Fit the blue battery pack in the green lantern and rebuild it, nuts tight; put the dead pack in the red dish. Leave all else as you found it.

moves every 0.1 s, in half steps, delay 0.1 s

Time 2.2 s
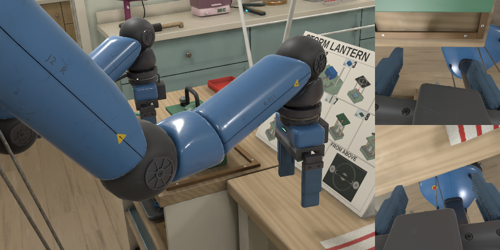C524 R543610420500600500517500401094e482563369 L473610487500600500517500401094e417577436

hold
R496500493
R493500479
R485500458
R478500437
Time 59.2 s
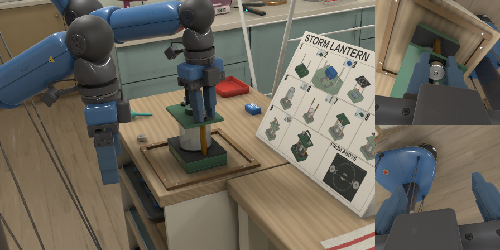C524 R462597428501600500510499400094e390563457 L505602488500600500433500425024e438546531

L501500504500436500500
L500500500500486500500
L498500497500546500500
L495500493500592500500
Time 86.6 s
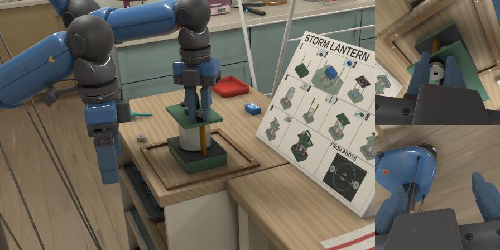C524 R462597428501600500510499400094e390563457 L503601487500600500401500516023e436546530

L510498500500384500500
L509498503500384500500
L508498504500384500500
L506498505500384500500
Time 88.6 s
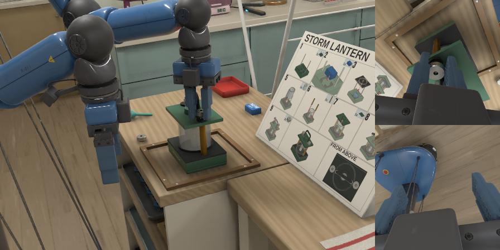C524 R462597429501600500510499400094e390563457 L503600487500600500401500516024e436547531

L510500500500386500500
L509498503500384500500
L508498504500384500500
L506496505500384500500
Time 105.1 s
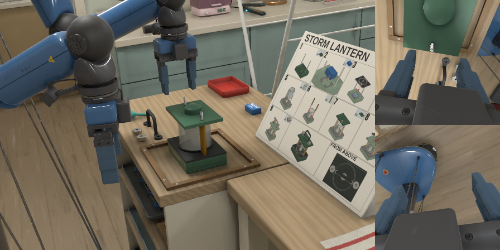C524 R462597428501600499510499400094e390563457 L493594513500600500406500465059e424557545

L522508468
L511506488
hold
hold
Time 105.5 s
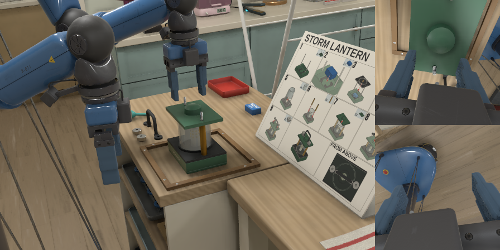C524 R462597428501600500510499400094e390563457 L497596509500600500406500465059e427555543

L498500501
L499500498
L503502491
L506504481
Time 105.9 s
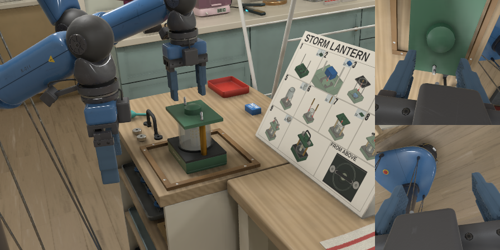C524 R462597429501600500510499400094e390563457 L497596508500600500406500465059e427555542

L508510473
L510516472
L506522481
L501524494
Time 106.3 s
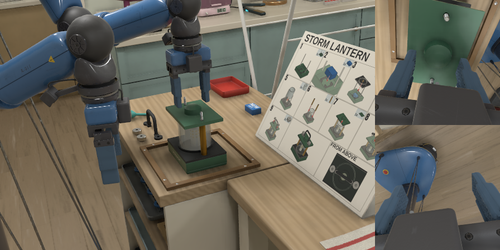C524 R462597428501600500510499400094e390563457 L499599503500600500406500465059e429553540

L500520500
L498516501
L498510501
hold
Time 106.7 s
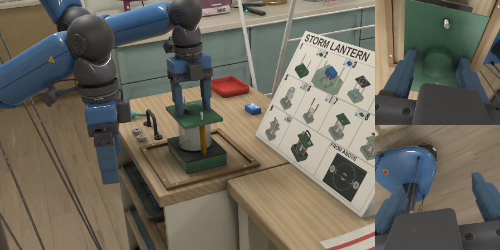C524 R462597429501600500510499400094e390563457 L498603503500600500406500465059e429554540

hold
L500500500500500500471
hold
hold
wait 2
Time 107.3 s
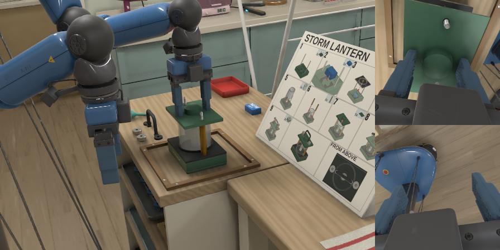C524 R462597428501600500510499400094e390563457 L498603503500600500406500465045e428554540

hold
hold
hold
L500490500
L500480500
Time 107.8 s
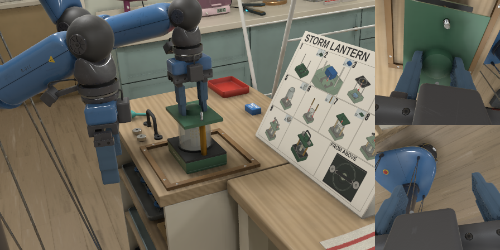C524 R462597428501600500510499400094e390563457 L498603503500600500406500465042e428554540

L500468500
L500460500
L500464500
L500474500
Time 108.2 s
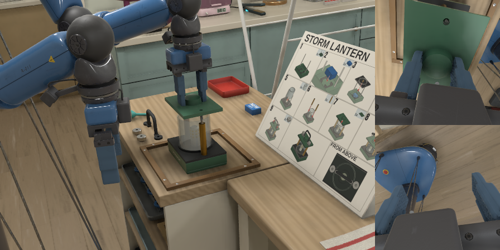C524 R462597428501600500510499400094e390563457 L499595503500600500406500465042e429553539

hold
L500496500
hold
hold
L497496514
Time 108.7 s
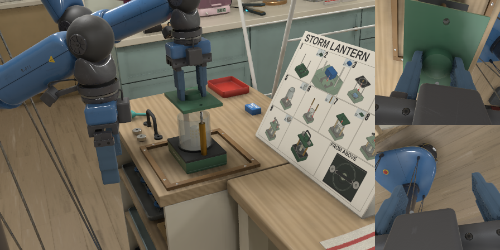C524 R462597428501600500510499400094e390563457 L499594503500600500406500465042e430553539

L493492532
L484488559
L477488583
L475492599499500498500
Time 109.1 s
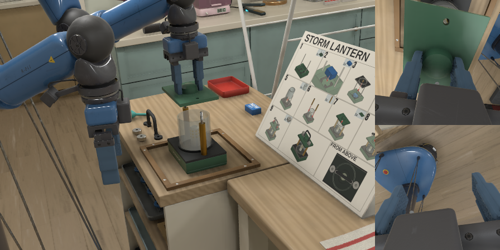C524 R462597428501600500510500400094e390563457 L496592515500600500406500465042e425556545

L475498602501500497500
L475510599
L478524592502500503500
L482552573
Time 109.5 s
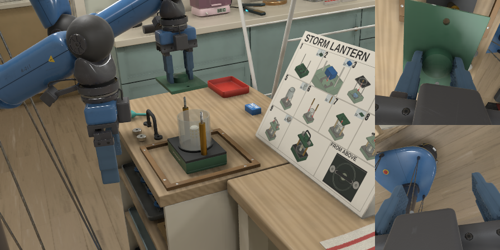C524 R462597429501600500510499400094e390563457 L490594537501600499406500465042e416560554

L487582555
L488594547
L488592547
L489590544
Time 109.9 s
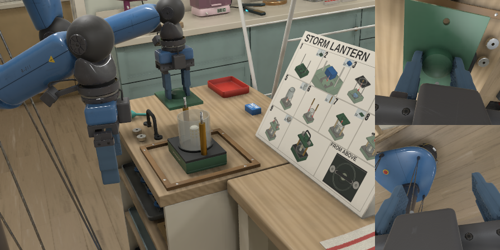C524 R462597428501600500510499400094e390563457 L488613548500600500406500465042e409562558

L489582541
L493560532
L496538519
L497518507
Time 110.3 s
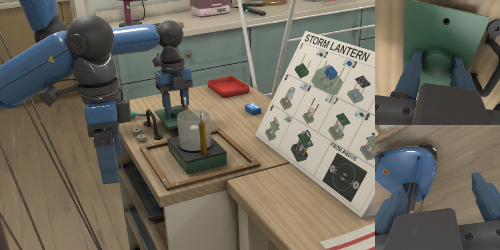C524 R462597429501600500510499400094e390563457 L486627555500600500406500465042e406563559

L498504501
hold
hold
L500510500
L500520500
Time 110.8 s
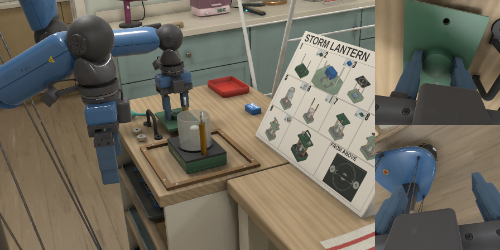C524 R462597428501600500510499400094e390563457 L486628556500600500406500465042e406563559

L500518500
L500512500500500500517
L500506500
hold
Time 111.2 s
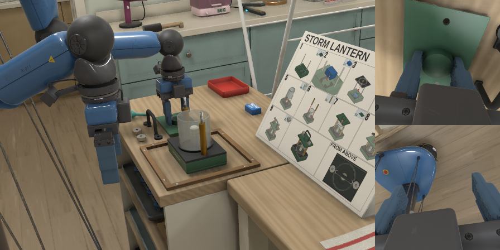C524 R462597429501600500510499400094e390563457 L486632556500600500406500465042e407563559

hold
hold
hold
hold
hold
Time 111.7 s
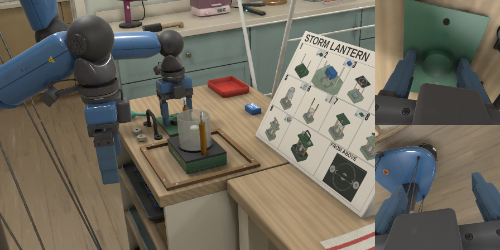C524 R462597429501600500510499400094e390563457 L486632556500600500406500465059e407563559

L500494500
L500488500
L500478500
L501466497
L502448484
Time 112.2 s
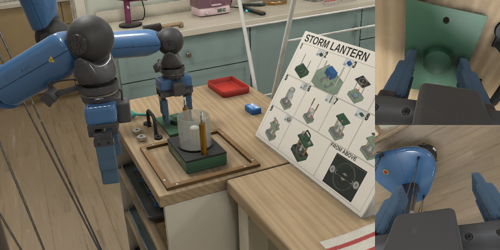C524 R462597429501600500510499400094e390563457 L486629556500600500406500465059e406563559

L505434468500500500471
L510432447
L514438432
L514442425
